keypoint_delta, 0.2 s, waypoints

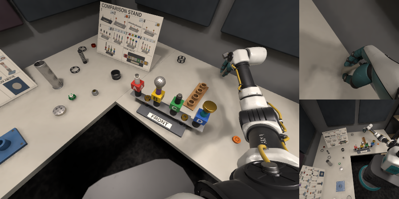R 473 514 580, 0 100 1, 21 -1 98, 17, tips 15 30 124, 24 62 125, 6 62 125, -10 40 60, -20 39 55. Base. Head -18 48. Camera 542, 3 81 58, 100 -3 0

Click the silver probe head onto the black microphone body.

R485475494505499515497500486t502524491i498488496m499489496r500500499l500500499 B500500500
